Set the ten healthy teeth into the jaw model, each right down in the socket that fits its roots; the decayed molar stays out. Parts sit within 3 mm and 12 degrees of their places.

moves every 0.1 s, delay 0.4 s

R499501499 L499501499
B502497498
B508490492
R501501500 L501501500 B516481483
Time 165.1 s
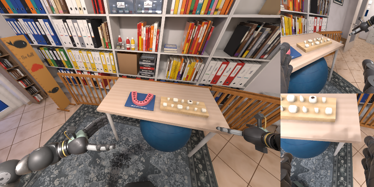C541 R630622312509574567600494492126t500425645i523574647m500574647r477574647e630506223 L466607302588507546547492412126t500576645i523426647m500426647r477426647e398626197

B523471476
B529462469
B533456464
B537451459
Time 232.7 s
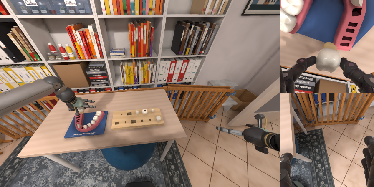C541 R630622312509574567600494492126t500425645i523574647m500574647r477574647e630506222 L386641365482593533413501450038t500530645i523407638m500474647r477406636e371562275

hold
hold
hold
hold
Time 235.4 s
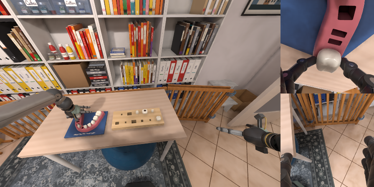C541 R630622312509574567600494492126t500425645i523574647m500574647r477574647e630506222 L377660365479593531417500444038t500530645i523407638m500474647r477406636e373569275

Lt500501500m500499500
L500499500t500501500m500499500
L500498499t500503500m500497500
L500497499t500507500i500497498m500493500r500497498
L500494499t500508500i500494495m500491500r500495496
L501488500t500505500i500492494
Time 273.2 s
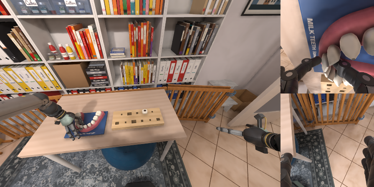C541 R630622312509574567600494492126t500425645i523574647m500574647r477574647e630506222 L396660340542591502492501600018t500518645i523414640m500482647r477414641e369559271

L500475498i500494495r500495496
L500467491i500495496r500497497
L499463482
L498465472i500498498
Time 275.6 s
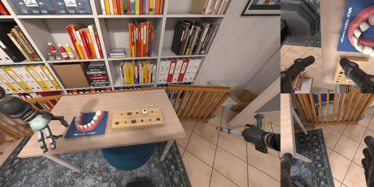C541 R630622312509574567600494492126t500425645i523574647m500574647r477574647e631506223 L394628315542591502492501600045t500532646i523398629m500469647r477402633e358553241

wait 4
Lr500496496
hold
hold
hold
Lr500496496
hold
hold
hold
Lr500496496
hold
Lr500494494
hold
hold
Lr500496496
done
